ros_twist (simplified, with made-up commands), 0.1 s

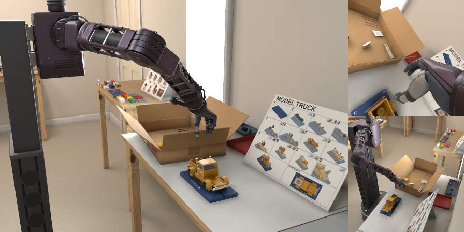R 492 -278 153, 0 0 -100, 91 42 0, 55, tips 12 7 104, 19 74 105, 5 74 105, -8 34 55, -18 33 50. Base. Camera -107 -1347 575, 39 88 -28, 91 -41 -1

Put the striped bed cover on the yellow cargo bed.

twist: {linear: {x: 0.065, y: 0.180, z: 0.052}, angular: {x: 0.00, y: 0.00, z: 0.65}}
gripper: {position: 0.059}
thumb: {thumb_x: 0.000, thumb_y: 0.000, thumb_z: 0.000}
index: {index_x: 0.000, index_y: 0.000, index_z: 0.000}
middle: {middle_x: 0.000, middle_y: 0.000, middle_z: 0.000}
ring: {ring_x: 0.000, ring_y: 0.000, ring_z: 0.000}
little: {little_x: 0.000, little_y: 0.000, little_z: 0.000}
cmd_vel: {linear: {x: 0.000, y: 0.000}, angular: {z: 0.00}}
